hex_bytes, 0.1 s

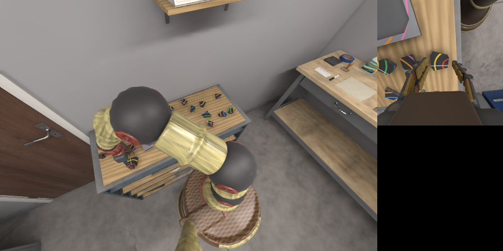R -339 812 242, 0 100 0, 35 0 -94, 69. Base. Camera 870, 0 86 52, 100 0 0

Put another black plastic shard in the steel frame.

7FB7FF83180080080079B800800800
